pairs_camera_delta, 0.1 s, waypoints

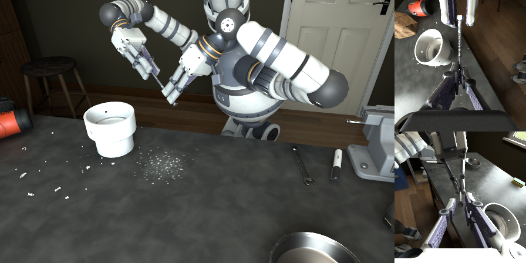R -132 -175 783, 56 78 -29, -67 23 -70, 20. L -67 -101 747, -62 62 49, 56 -10 82, 5. Camera 460, 0 -84 -54

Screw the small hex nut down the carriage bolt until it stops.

R: position x=+0 y=-1 z=+0 rotation rx=-10.8 ry=-14.6 rz=+5.4 | L: position x=+0 y=+0 z=+1 rotation rx=-0.1 ry=+0.0 rz=-0.7 grip=-5
